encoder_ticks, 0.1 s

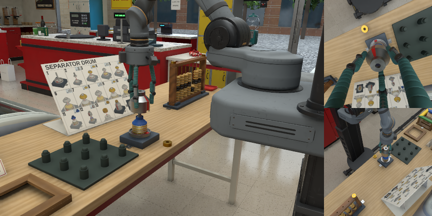R joints 29 -22 29 121 -9 35 -31, 511 -115 959, -1 0 -100, -26 96 0, 70. Torso joints 828. Base. Camera -34 749 1263, 44 -84 -31, -88 -47 2
2376,1802,2382,3421,1945,2450,1691,70,828,0,0,2048

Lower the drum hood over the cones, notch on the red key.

2375,1799,2441,3436,1975,2361,1711,62,828,0,0,2048
